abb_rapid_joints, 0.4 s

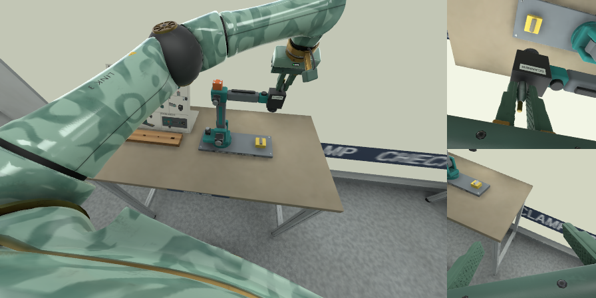R joints 143 18 98 127 31 133 122, 290 -471 353, 77 40 -50, 61 -69 38, 110. L joints 103 -1 -85 52 109 -110 -79, 627 13 320, 34 8 -94, -23 97 0, 14. Torso joints 370. Base. Head 21 52. Camera 125 27 579, 57 22 -79, 36 -93 0
T_ROB_R: MoveAbsJ [142.8,18.0,97.7,126.5,31.4,132.8,122.2], vmax, fine, tool0;
T_ROB_R: g_MoveTo 110.0;
T_ROB_L: MoveAbsJ [102.8,-0.8,-85.0,52.3,109.4,-109.6,-79.0], vmax, fine, tool0;
T_ROB_L: g_MoveTo 14.3;
Set_torso [370.0];
Set_base [0.0,0.0,0.0];
Set_head [21.0,52.1];

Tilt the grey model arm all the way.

T_ROB_R: MoveAbsJ [142.7,18.0,97.7,126.5,31.4,132.8,122.2], vmax, fine, tool0;
T_ROB_L: MoveAbsJ [102.9,-1.0,-85.0,52.0,109.3,-109.6,-79.2], vmax, fine, tool0;
T_ROB_L: g_MoveTo 36.6;
